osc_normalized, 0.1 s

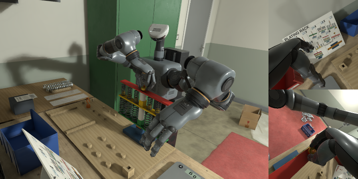R 375 240 1194, 1 0 -100, -51 86 0, 21, tips 16 28 123, 25 65 124, 6 66 124, -13 40 62. L 560 533 1173, 0 -26 -97, -100 1 0, 96, tips 17 13 122, 29 -106 123, 6 -107 125, -18 -107 121. Camera 898 809 1486, -59 -72 -38, -79 61 6

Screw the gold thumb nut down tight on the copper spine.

[-0.003, 0.000, 0.000, 0.011, 0.007, -0.177, 0.88, 0.000, 0.000, 0.000, 0.000, 0.000, 0.000, 0.000, 0.000, 0.000, 0.000, 0.000, -0.011, 0.000, 0.000, 0.000, 0.000, 0.000, 0.000, -1.00, 0.000, 0.000, 0.000, 0.000, 0.000, 0.000, 0.000, 0.000, 0.000, 0.000, 0.000, 0.000]
